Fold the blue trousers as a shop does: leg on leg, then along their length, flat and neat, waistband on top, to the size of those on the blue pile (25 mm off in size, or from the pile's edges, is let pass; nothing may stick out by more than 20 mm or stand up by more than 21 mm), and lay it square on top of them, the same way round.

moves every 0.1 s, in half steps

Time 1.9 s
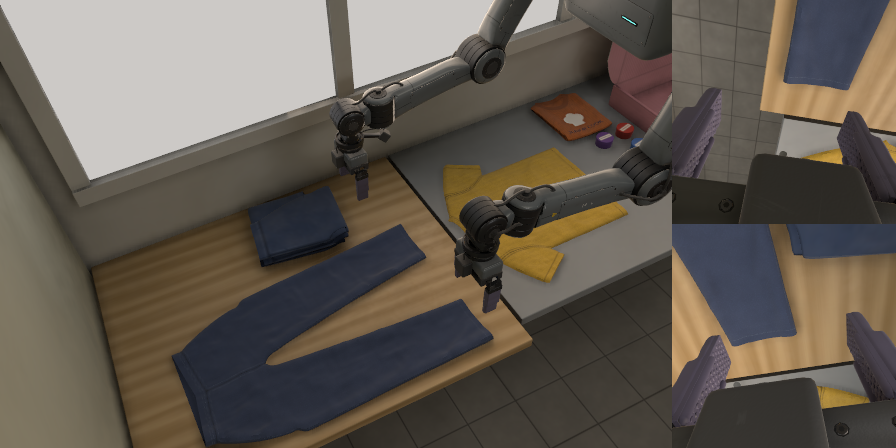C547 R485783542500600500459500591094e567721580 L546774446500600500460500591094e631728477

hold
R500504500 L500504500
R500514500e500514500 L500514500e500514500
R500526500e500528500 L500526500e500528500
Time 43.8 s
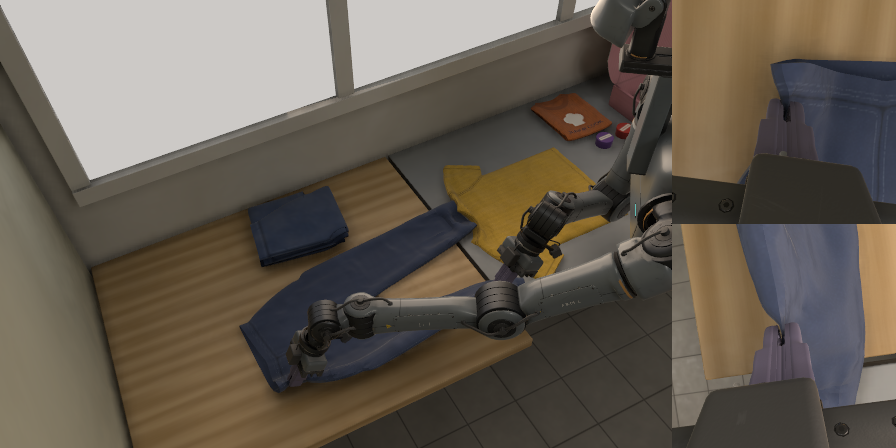C547 R567818480451585478459500591003e654814543 L443829430458589486468500595003e556772432

R485458525497500509500 L492480510498498504500
R484460523495502511500 L492480510498500504500
R485462525497502509500 L495484511498500504500
R485468525497500507500 L495484511
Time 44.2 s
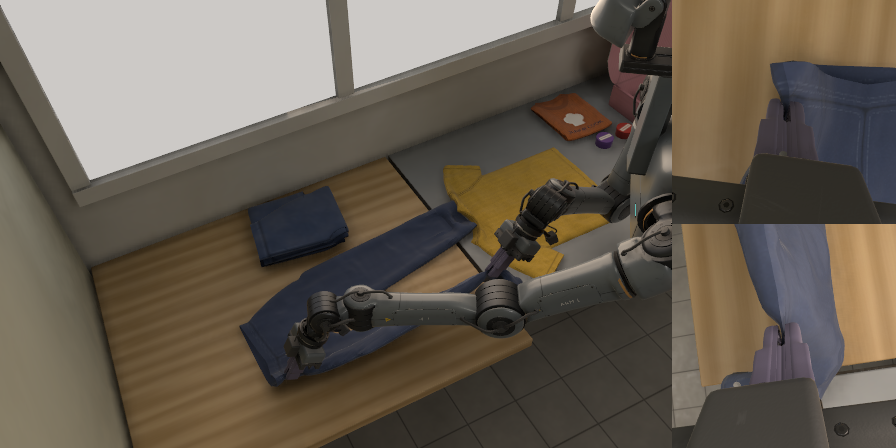C547 R564809486445580476460500592003e656814542 L442824433455588484468500595003e556772433

R488470521496500508500 L495486511499498503500
R490474517497500507500 L493488507501498504500
R492480517499500506500 L496492508499500503500
R495490511 L498494504498500501500
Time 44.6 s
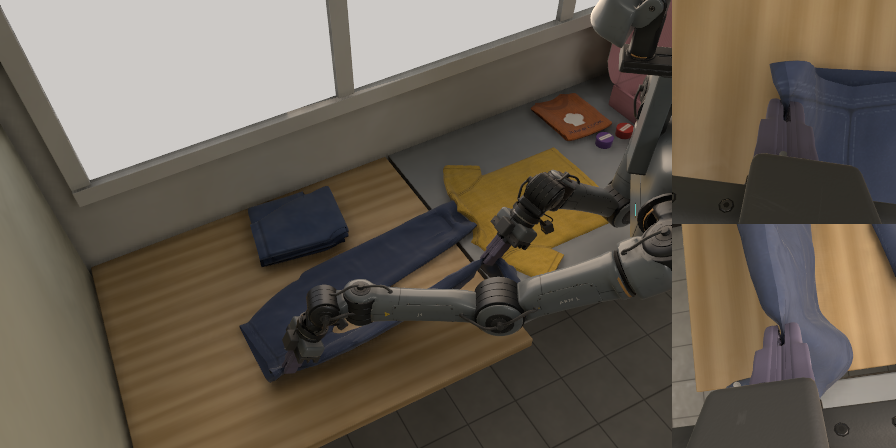C547 R561804490442577474459500591003e657814538 L441822435454587484467500594003e556771434

hold
hold
hold
hold
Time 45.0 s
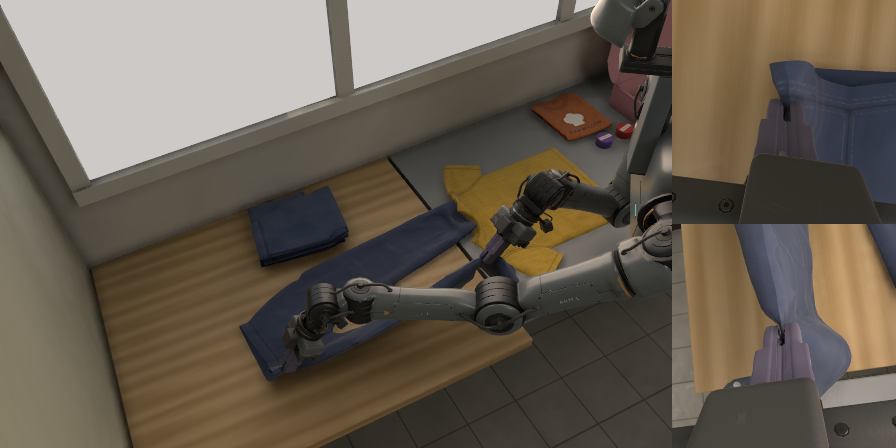C547 R561803490441577474460500591003e657814538 L441821435454587484467500594003e556771434

hold
hold
hold
hold
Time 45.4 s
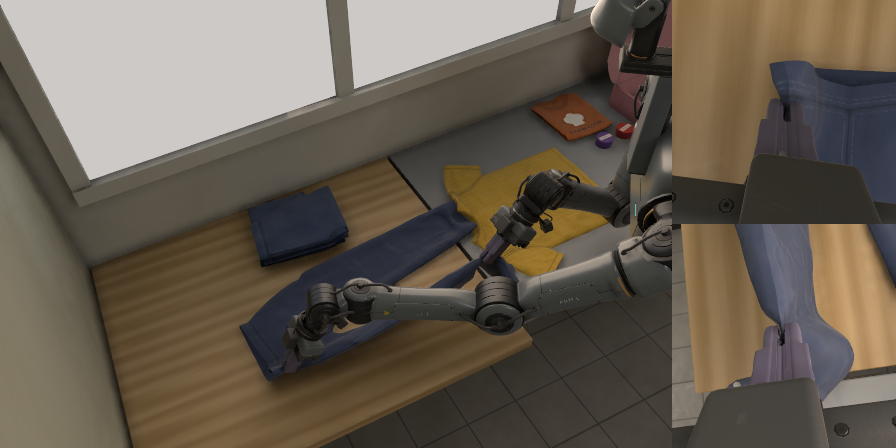C547 R561803490441577474460500591003e657814538 L441821435454587484467500594003e556771434

hold
hold
hold
hold
hold
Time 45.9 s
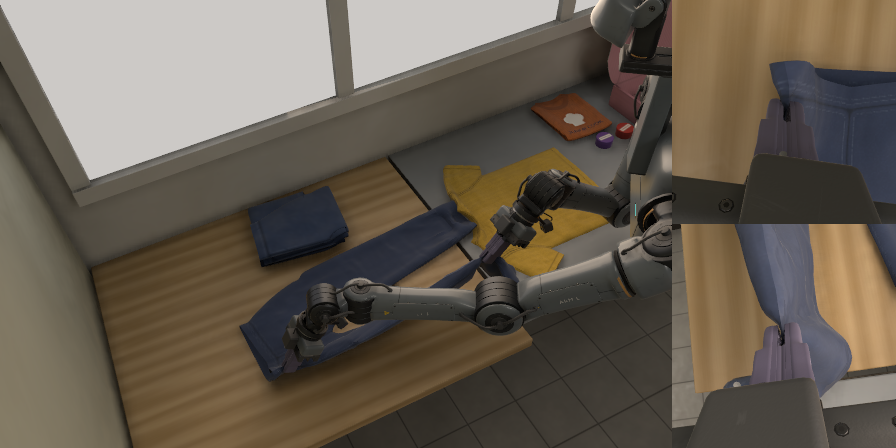C547 R561803490441577474460500591003e657814538 L441821435454587484467500594003e556771434

hold
B504496500
B512487500
B522476500
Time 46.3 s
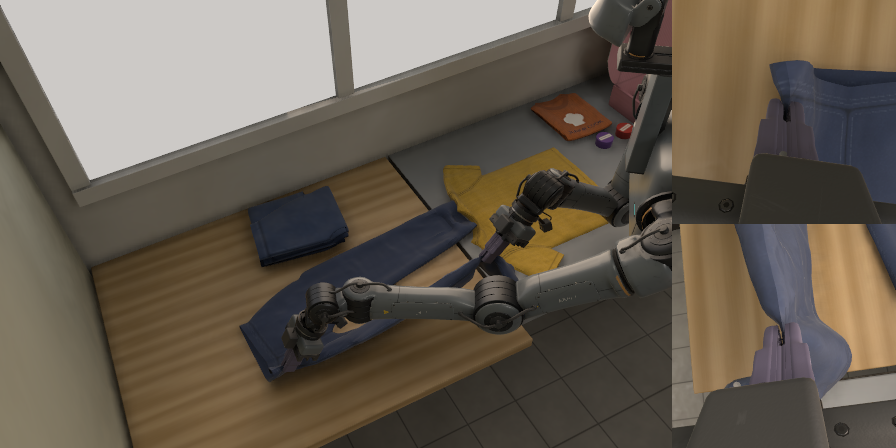C547 R560803492441577474460500591003e656814541 L440822436454587483467500594003e554771437

B531466500
B537460500
B539458500
B538459499
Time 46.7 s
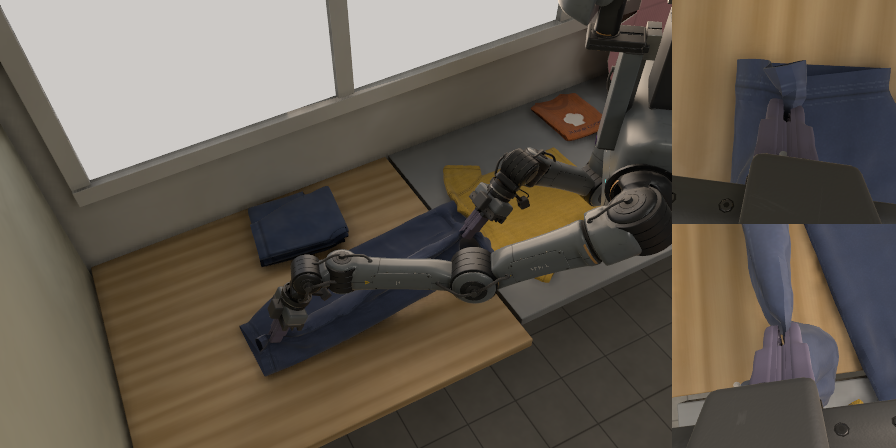C547 R550803514441577474460500591003e647814561 L430821458453587484467500594003e545771457

B535462499
B528469500
B520478500
B510489500
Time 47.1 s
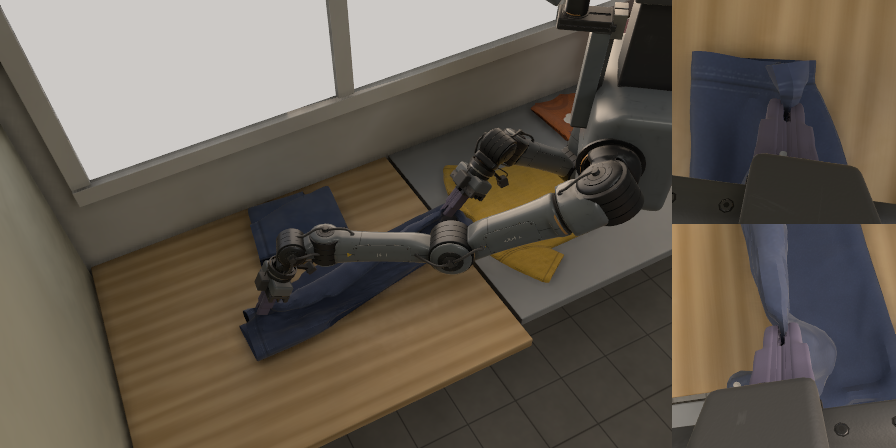C547 R542803532441577475460499591003e639814578 L422821477453587484467500594003e537771475

hold
hold
hold
hold
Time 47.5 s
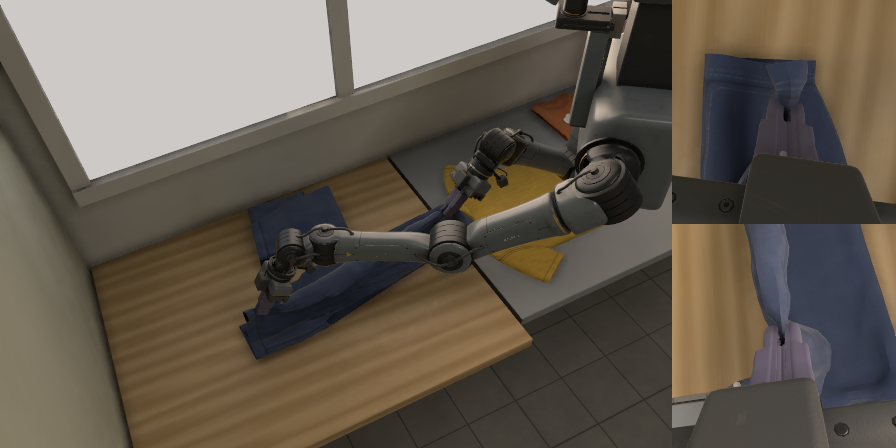C547 R543803531441577474460500592003e639814579 L422822476454587484467500594003e537771476

hold
hold
hold
hold
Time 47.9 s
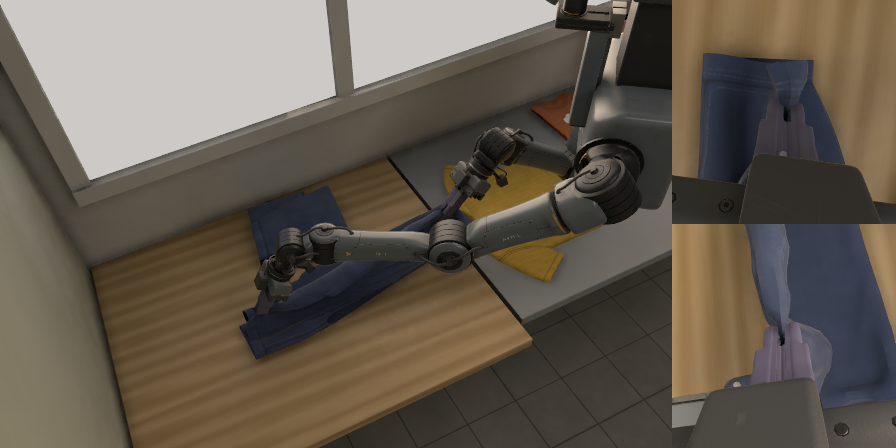C547 R542803532441577474460500592003e639814579 L422821476454587484467500594003e537771476

hold
hold
hold
hold
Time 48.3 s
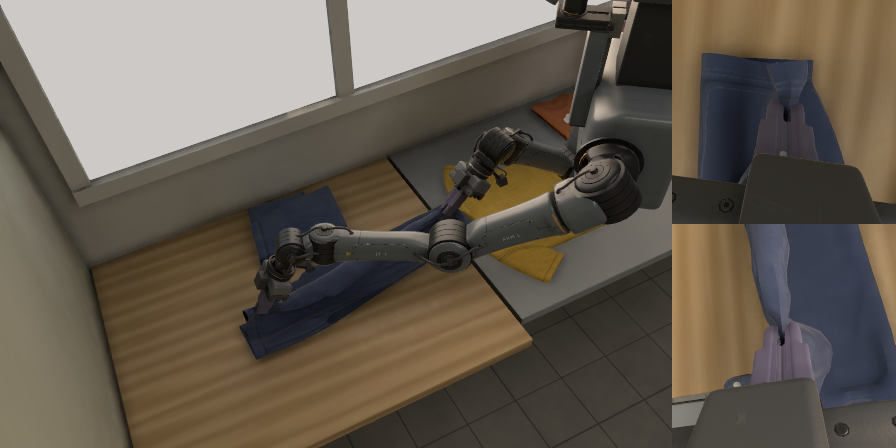C547 R542803532441577475460500592003e639814579 L422821477454587484467500594003e537771476

hold
hold
hold
hold
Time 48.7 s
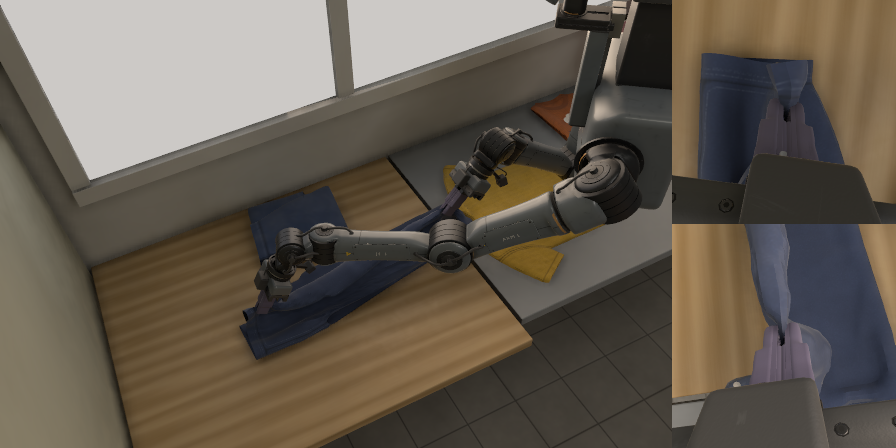C547 R542803532441577474460500592003e639814579 L422821477454587484467500594003e537771476

hold
hold
Re496500512
Re494500523
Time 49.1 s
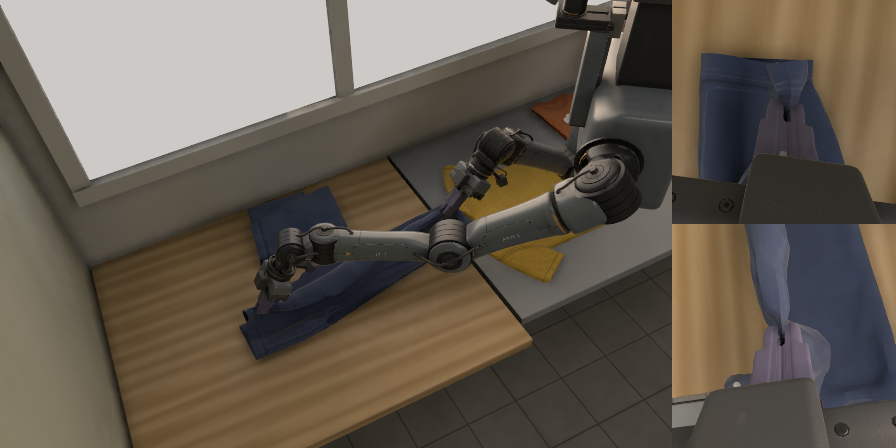C547 R542803532441577474460500592003e639814580 L422821477454587484467500594003e537771476

Re492500527
Re491500526
R498506504 L498502501
R494516509501500497500 L496504505498502504500
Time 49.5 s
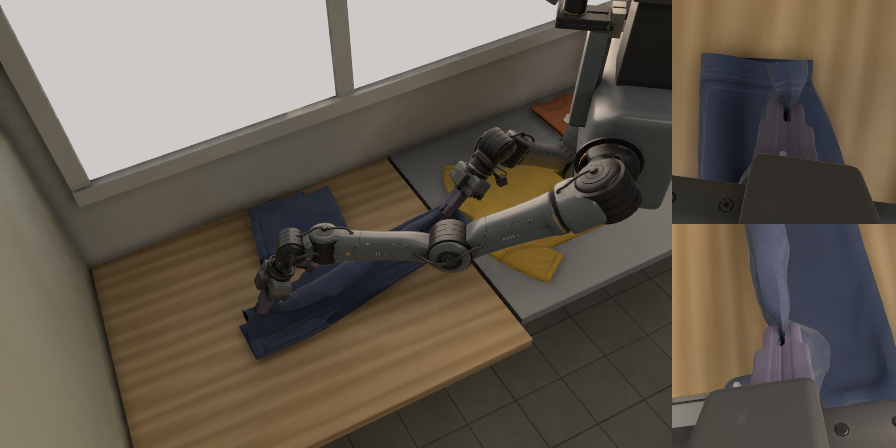C547 R542804532441577474460499591003e637814585 L422822477454587484467500594003e537771476

R490526517503500493500 L495506511497502507500
R488530521503500493500 L495510511498502508500
R487532526503500493500 L492512510498502508500
R484534530503500493500 L494512512497504509500
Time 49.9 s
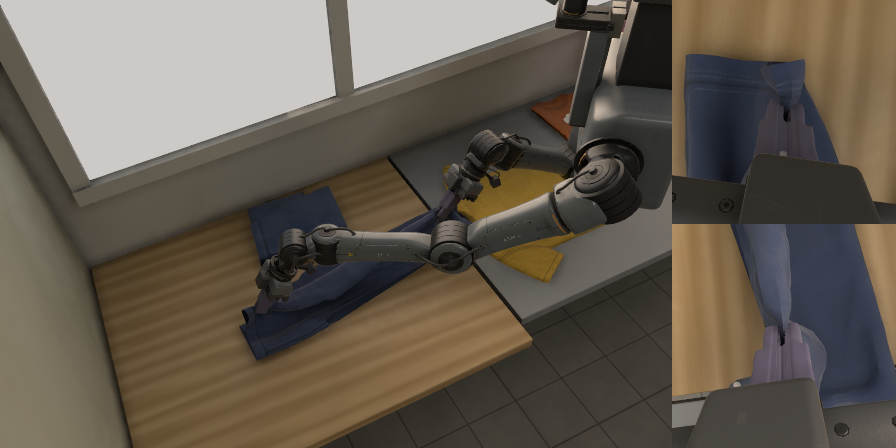C547 R539810537445580476459500591003e640814580 L421824479449584483469500595003e538773477

R481536535503500493500 L494512512497504509500
R478538542504500492500 L492514510497502509500
R476538546504500492500 L492516510497502509500
R474538547504502492500 L492516510498504508500
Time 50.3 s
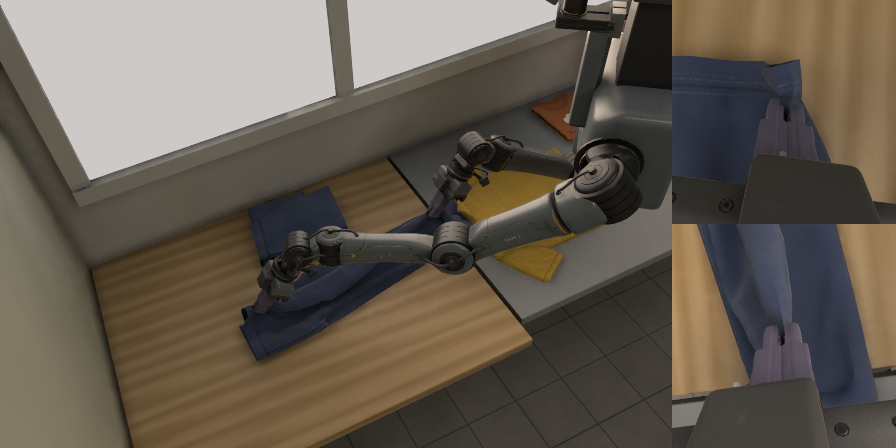C547 R535819545450584477459500591003e641813573 L419827481442580482471500596003e539775478

R478538542504502492500 L494516509498504508500
R480538538504500492500 L495516506498504508500
R484538533504500492500 L495518506498504508500
R485538527504500492500 L495518506497504507500
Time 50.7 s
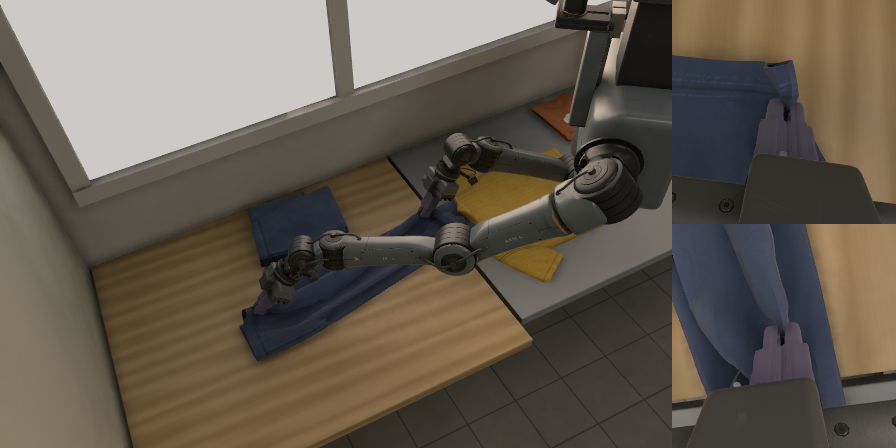C547 R530827554456587480460500591003e639813571 L418831483437576483474499596003e541777478

R487536524504500492500 L495518506497504507500
R489532520503500493500 L495516506497502507500
R492524513502500496500 L495512503499502506500
hold
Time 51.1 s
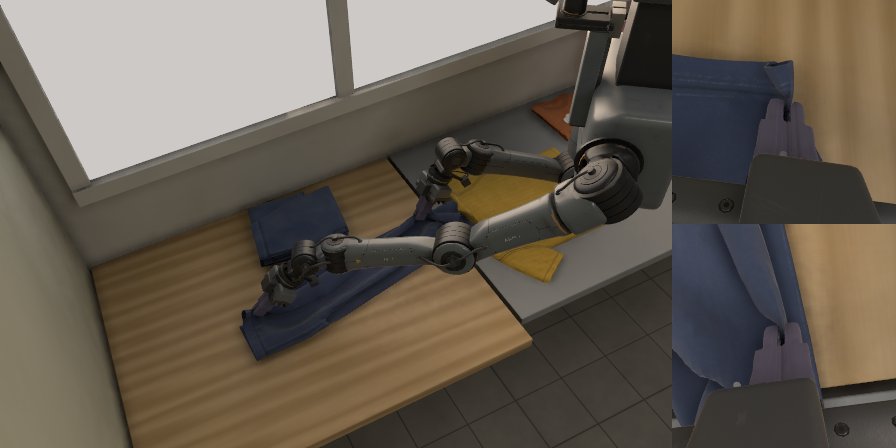C547 R528834558460590482459500591003e636812571 L417834484433573483476500597003e541777479

hold
R500500500
hold
R499500503500502500510 L500500500500500500510
R499502503502504499508 L499500503500500500508
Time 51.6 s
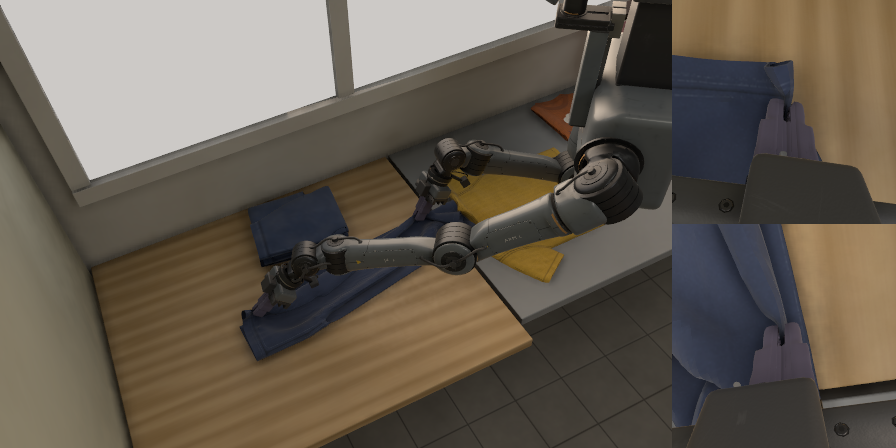C547 R528835558460590483460500592003e636812572 L417834484433573484476500597003e541777479

R498502504503504501515 L497500507500500500515
R497502507503504501500 L496500508
R497500507503506501514 L498500508498500501512
R497502507503506501500 L498498508
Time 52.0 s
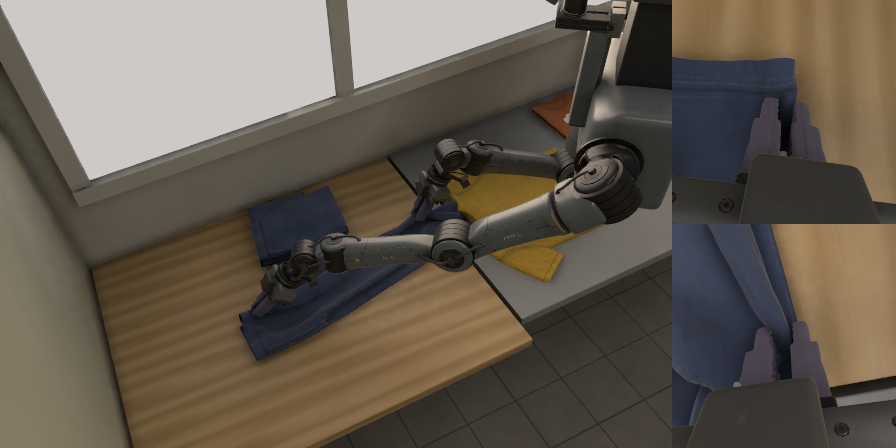C547 R527835560459590486464498593023e635813576 L416834485433572483476500597015e540775480

R497502507503504501508 L498500508500500500516
R496500508503504501500 L497500507500502500500
R496500508502504503506 L498500508499502503506
R496502508502504503500 L500500507499502503500
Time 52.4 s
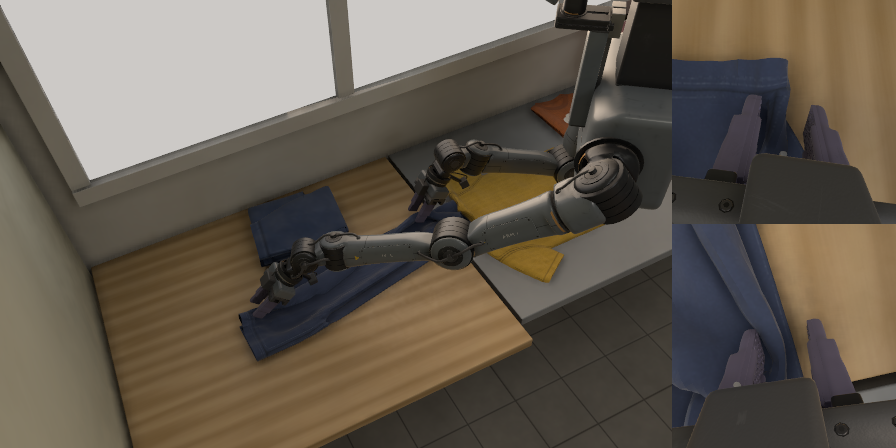C547 R526835561457590489467495594037e635813580 L416834487432572484477500597037e540775481

R498502511503506501503 L501502509498504501503
R496500512503506501500 L498500511
R492498513501506502500 L497498514501502502500
R491498516502508503500 L500496517501504502500
